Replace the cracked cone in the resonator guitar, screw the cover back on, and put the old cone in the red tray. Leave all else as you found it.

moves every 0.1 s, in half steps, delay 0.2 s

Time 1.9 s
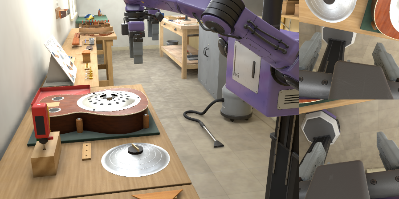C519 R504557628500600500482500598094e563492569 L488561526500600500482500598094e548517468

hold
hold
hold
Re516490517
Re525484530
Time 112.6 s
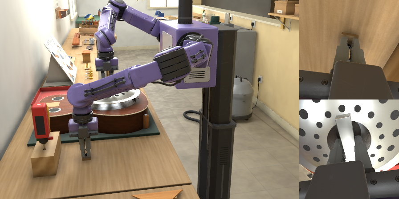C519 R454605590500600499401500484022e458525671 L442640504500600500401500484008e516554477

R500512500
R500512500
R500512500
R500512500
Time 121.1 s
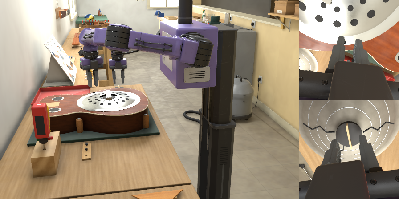C519 R456626686500600499401500484036e523576736 L434607608500600500411500455018e473543536

L517500357499514498500
L519500356499514498500
L519500356499514498500
L519500356499514498500
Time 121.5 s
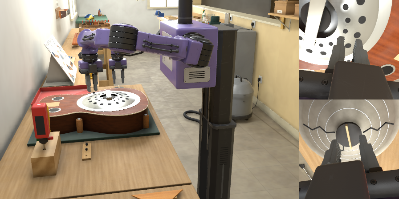C519 R456626685500600499401500484036e523576736 L437607586499600500408499461018e479541517

L521502355499514498500
L520502354499514498500
L520502354499514498500
L518500355499514498500
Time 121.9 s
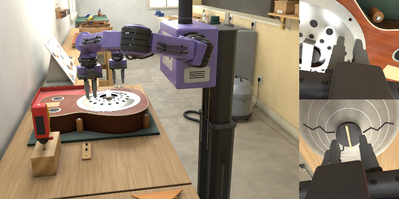C519 R456626685500600499401500484036e523576736 L440607563500600500405500469018e489540499

L519500356498514501500
L517502357498514501500
L518510359497514499500
L513528366499512498500
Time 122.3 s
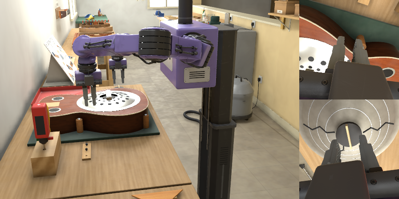C519 R456626685500600499401500484036e523576736 L442607540499600501403500476018e504540486

L506554384499510498500
L498586411
L491610441e502542492
L485616467e482544500
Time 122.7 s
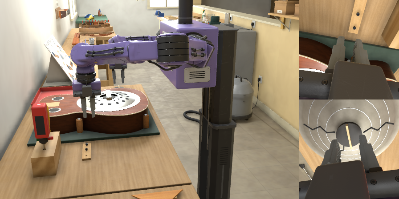C519 R456626685500600499401500484036e523576736 L444612519500600501402500483018e516543479

L481608485
L483582493
L487556498
L493528499
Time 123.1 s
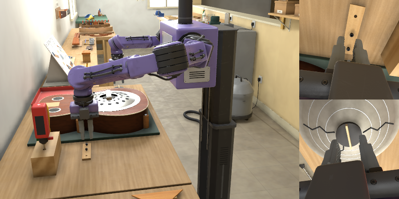C519 R456626685500600500401500484036e523576736 L442630513501600500401501483018e515550478

hold
hold
L500500500
hold
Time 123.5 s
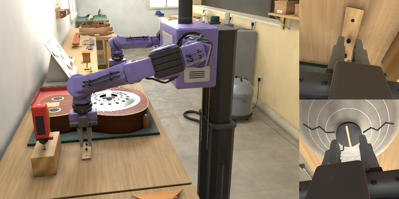C519 R456626685500600499401500484036e523576736 L441635513500600500401500483018e512552479

hold
L500504500
L500510500500502500500
L500518500
L500522500
L500522500
L500520500
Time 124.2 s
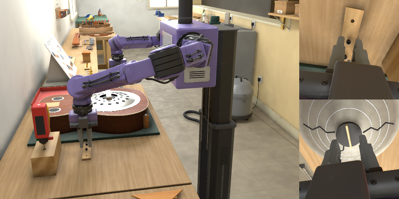C519 R456626685500600499401500484036e523576736 L441637513500600500401500484018e512553479

L500514500
L500508500
hold
hold
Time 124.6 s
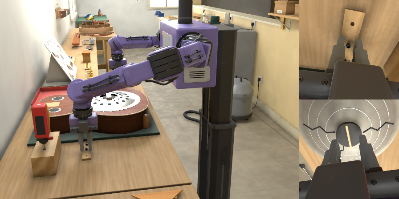C519 R456626685500600499401500484036e523576736 L441640513500600500401500484018e511554479

L500500500500500500482
hold
hold
hold
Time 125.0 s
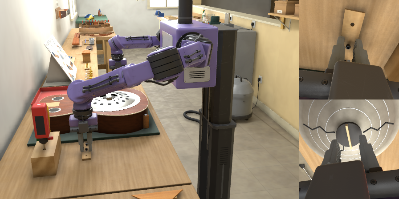C519 R456626685500600499401500484036e523576736 L441640513500600500401500484017e511554479

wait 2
L500488500
L500470500
L505440502
L513410502
L523384508
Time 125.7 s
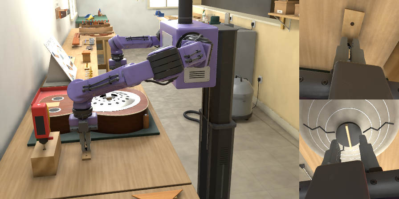C519 R456626685500600499401500484036e523576736 L441639513500600500401500484008e511553479

L532370517
L542378541
L551398566
L560432595
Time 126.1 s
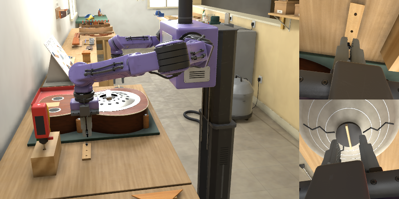C519 R456626685500600499401500484036e523576736 L443622514499600500401499484008e517548477

L566462616
L570484628e474494511
L571496634e460492519
L571500634e450492525
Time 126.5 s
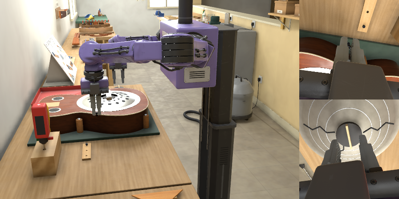C519 R456626685500600500401500484036e523576736 L453608530500600500401500484008e518543478

L571502637
L571502637
L571502637
L571502637
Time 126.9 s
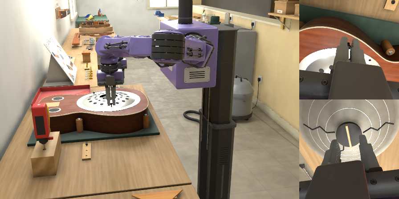C519 R456626685500600500401500484036e523576736 L463608548500600499401500484008e511541481

L571502637
L571502637
L569502633
L560506617
